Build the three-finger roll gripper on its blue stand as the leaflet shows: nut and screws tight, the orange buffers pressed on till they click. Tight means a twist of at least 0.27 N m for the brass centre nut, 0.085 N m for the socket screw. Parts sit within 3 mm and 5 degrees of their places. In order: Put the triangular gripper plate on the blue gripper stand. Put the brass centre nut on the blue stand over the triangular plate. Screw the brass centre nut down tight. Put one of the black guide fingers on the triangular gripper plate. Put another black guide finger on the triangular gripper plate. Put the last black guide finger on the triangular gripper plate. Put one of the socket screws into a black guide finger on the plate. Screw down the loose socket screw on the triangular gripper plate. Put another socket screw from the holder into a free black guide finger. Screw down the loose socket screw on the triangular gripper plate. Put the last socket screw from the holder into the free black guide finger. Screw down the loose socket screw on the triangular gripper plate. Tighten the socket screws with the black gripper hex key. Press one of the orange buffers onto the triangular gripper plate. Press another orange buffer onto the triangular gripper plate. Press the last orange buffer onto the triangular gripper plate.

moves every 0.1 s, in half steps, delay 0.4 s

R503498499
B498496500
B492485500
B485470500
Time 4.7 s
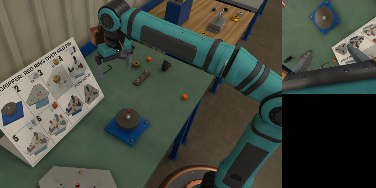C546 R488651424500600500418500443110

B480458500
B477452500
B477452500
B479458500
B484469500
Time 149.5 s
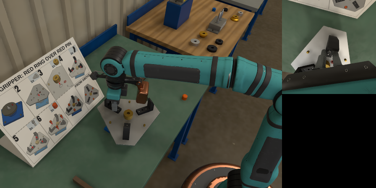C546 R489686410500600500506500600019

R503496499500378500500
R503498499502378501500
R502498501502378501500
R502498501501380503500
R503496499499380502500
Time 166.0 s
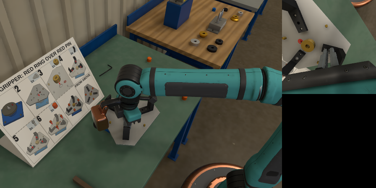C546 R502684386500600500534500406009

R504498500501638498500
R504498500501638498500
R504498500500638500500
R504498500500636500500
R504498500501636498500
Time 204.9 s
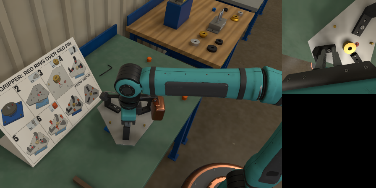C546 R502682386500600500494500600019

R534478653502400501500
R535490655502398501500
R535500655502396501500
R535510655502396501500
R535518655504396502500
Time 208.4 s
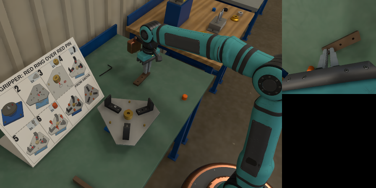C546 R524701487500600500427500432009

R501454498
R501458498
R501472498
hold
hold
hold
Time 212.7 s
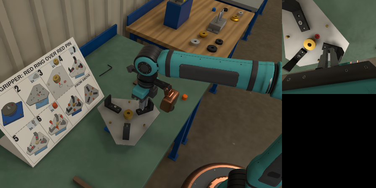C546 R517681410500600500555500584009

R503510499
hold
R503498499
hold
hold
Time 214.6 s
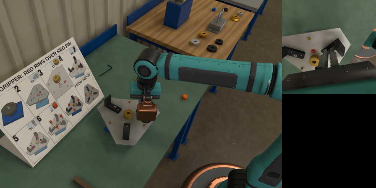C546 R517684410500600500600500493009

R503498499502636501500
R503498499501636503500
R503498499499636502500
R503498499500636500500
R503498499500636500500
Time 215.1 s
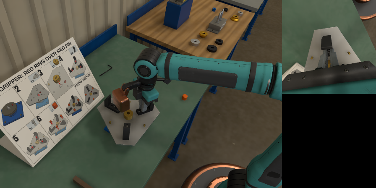C546 R517684410500600500544500410009

R503498499500638500500
R503498499500638500500
R503498499500636500500
R503498499500636500500
R503498499500636500500
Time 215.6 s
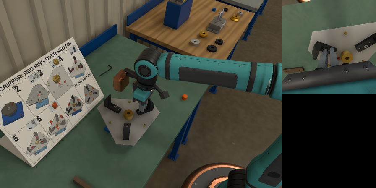C546 R517684410500600500445500416009

R503498499500636500500
R503498499500636500500
R503498499500636500500
R503498499500638500500
R503498499498638499500
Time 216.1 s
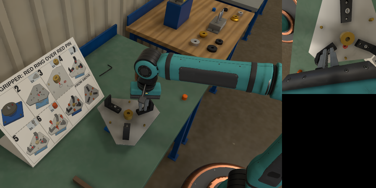C546 R517685409499600500400499506009

R503498499497636501500
R503498499499628502500
R503498499498590499500
R503498499498546499500
hold
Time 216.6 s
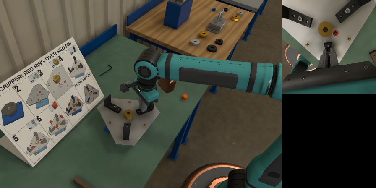C546 R517685410500600501455499589009

hold
hold
R503498499500500500514
R503498499500500500510
hold
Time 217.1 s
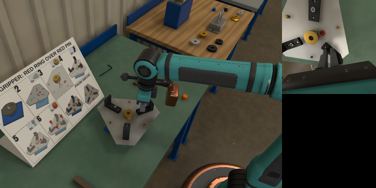C546 R517685410500600500514500599009

hold
R503498499500492500500
R503498499500454500500
R503498499500410500500
R502496501500378500500
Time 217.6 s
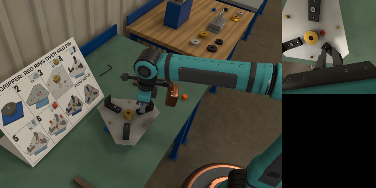C546 R517685409500600500514500599019

R502496501500366500500
R503498499500364500500
R503498499502362501500
R503498499502362501500
R503496499502364501500
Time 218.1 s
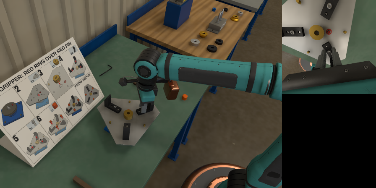C546 R517685409500600500481500598019

R503498499500364500500
R503498499500364500500
R503498499500364500500
R503498499500364500500
R503496499500364500500
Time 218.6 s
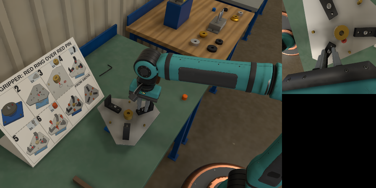C546 R517685410500600501403500523019

R502498501500362500500
R502498501500362500500
R502498501500362500500
R503496499500364500500
R503496499500364500500
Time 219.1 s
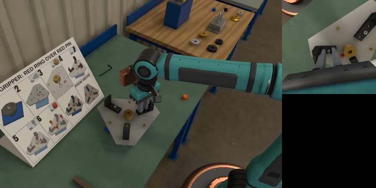C546 R517685409500600501424501435019

R503498499500364500500
R503498499498364499500
R502498501498364499500
R502498501500364500500
R503498499500364500500
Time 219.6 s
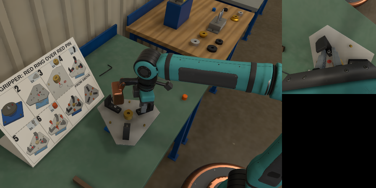C546 R517685409500600501528501404019

R503498499500362500500
R503496499501362498500
R502498501501364498500
R503498499501364498500
R503498499500372500500
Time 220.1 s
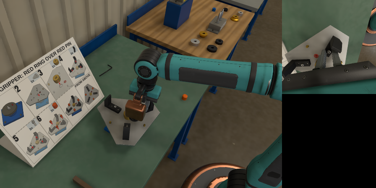C546 R517685410499600501597501476019

R503496499500410500500
R503496499500454500500
hold
R503498499500498500481
hold
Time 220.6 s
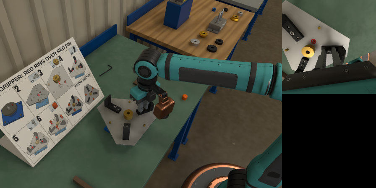C546 R517685410500600500577500564019

hold
hold
R503498499500508500500
R503498499500546500500
R503498499500590500500
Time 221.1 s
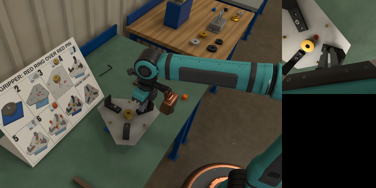C546 R517685409500600500554500584009

R503498499500622500500
R502498501500634500500
R502498501500636500500
R502498501499636502500
R503498499499636502500
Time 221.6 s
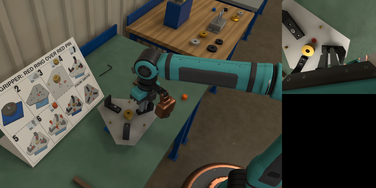C546 R517685409500600500579500561009

R503498499501636503500
R503498499501636503500
R503498499501636503500
R503498499499638502500
R503498499499638502500
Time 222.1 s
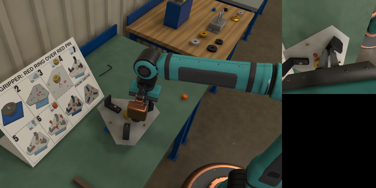C546 R517685409500600500593500463009

R503498499500638500500
R503498499500636500500
R503498499500636500500
R503498499500636500500
R503498499500636500500
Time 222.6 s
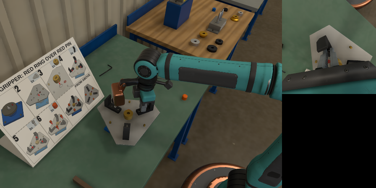C546 R517685410500600500514500401009

R503498499500636500500
R503498499500636500500
R503498499500636500500
R503498499500638500500
R503498499500638500500
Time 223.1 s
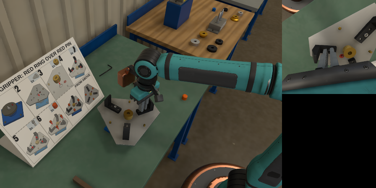C546 R517685410500600500429500430009

R503498499500636500500
R503498499500636500500
R503498499500636500500
R503498499500638500500
R503498499499636502500
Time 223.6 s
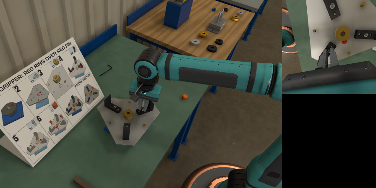C546 R517685410500600500407500536009

R503498499499628502500
R503498499499590502500
R503498499498546499500
hold
hold
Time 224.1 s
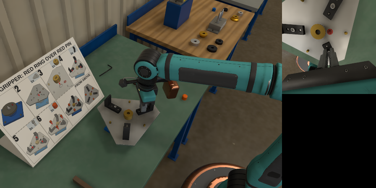C546 R517685410500600501474499597009

hold
R503498499500500500514
R503498499500500500510
hold
hold
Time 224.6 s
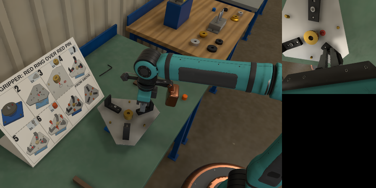C546 R517685410500600500514500599009

R502498501500492500500
R502498501500454500500
R503498499500410500500
R503496499500378500500
R503496499500366500500
R503496499502364501500
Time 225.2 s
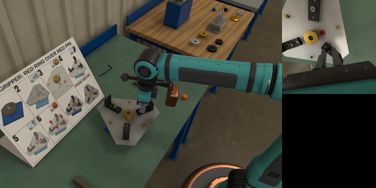C546 R517685410500600500513500599019

R503498499502364501500
R503498499500364500500
R503498499500362500500
R502498501500362500500
R503498499500362500500
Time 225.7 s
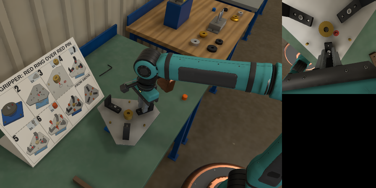C546 R517685410500600500435500576019

R503498499500364500500
R503498499500364500500
R503496499499364502500
R503496499499364502500
R503498499499364502500
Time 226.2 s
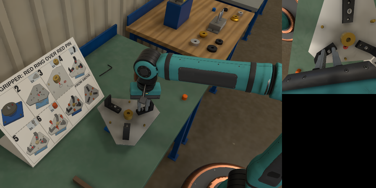C546 R517685410500600500402500481019

R502498501500364500500
R502498501500362500500
R502498501500362500500
R503498499500364500500
R503498499500364500500
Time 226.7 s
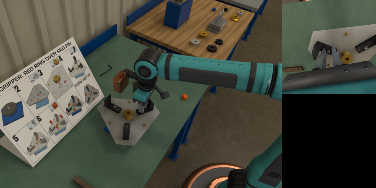C546 R517685409500600500466500406019

R503496499500364500500
R503496499500364500500
R502496501500364500500
R502498501500364500500
R502498501501362498500
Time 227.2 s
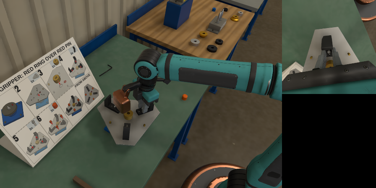C546 R517685409500600501565501424019

R503498499501362498500
R501498498501362498500
R501498498500372500500
R503498499500410500500
hold
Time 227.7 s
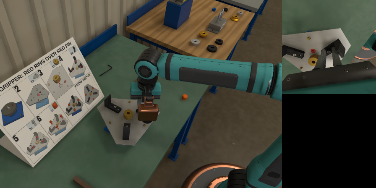C546 R517685410499600500598501517019

hold
R503498499500498500481
hold
hold
hold
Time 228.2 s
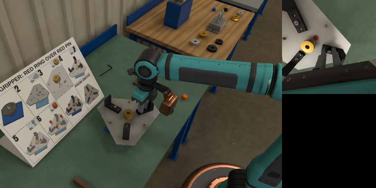C546 R517685410500600500555500583019

R502498501500508500500
R502498501500546500500
R502498501500590500500
R502498501500622500500
R502498501500634500500
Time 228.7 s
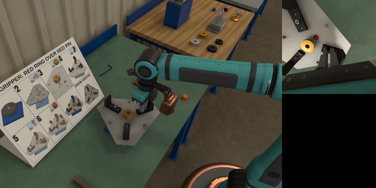C546 R517685409500600500554500584008

R502498501500638500500
R502498501500638500500
R502498501501638503500
R502498501501638503500
R503498499502638501500
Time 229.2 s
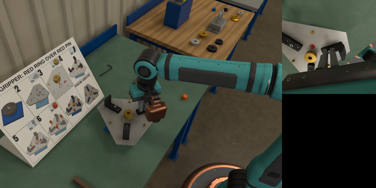C546 R517685409500600500597500525008

R503498499500638500500
R503498499502638501500
R503498499501638503500
R503498499501636503500
R504498500499636502500
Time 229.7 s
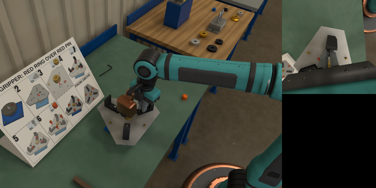C546 R517685409500600500570500429008

R503498499500636500500
R503498499500636500500
R503498499500636500500
R503498499500638500500
R503498499500638500500
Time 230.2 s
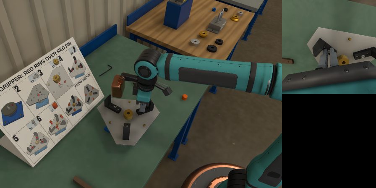C546 R517685410499600500473500404008

R503498499500636500500
R503498499500636500500
R503498499500636500500
R503498499500636500500
R503498499500636500500
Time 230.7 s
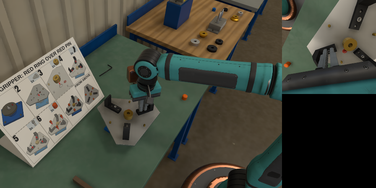C546 R517685410500600500403500475008

R503498499499636502500
R503498499499638502500
R503498499499638502500
R503498499498630499500
R503498499498590499500
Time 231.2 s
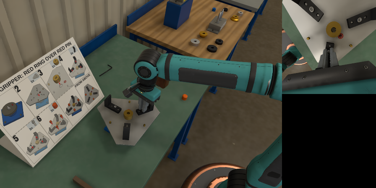C546 R517685410500600501429499571008

hold
R503498499499514502500
hold
hold
R503498499500500500515
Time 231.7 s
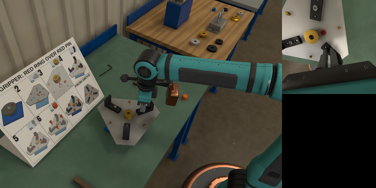C546 R517685410500600501511499599008

R503498499500500500511
hold
hold
R500496500500492500500
R500496500500452500500
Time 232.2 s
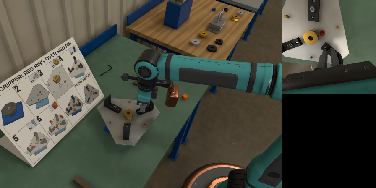C546 R517685410500600500514500599022

R503496499500408500500
R503498499500378500500
R503498499500366500500
R503498499500364500500
R503498499502364501500
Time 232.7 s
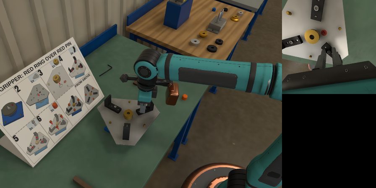C546 R517685410500600500499500600019

R503498499502364501500
R503498499502362501500
R503496499500362500500
R503496499500364500500
R503498499500364500500
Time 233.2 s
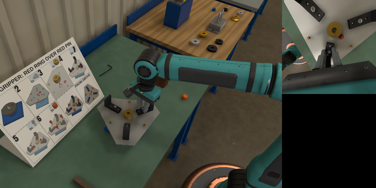C546 R517685410500600500415500552019

R503498499502364501500
R502498501500364500500
R502496501500364500500
R502498501500364500500
R503498499500362500500
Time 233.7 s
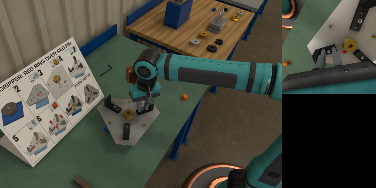C546 R517685409500600500412500452019

R504498500500362500500
R503498499500362500500
R503498499500364500500
R503496499500364500500
R502496501498364499500
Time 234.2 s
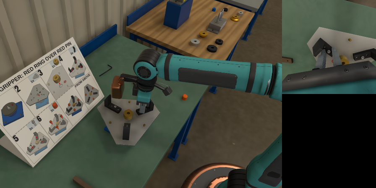C546 R517685409500600501497501400019

R502496501498364499500
R502498501500364500500
R503498499500364500500
R503498499500364500500
R503498499501362498500
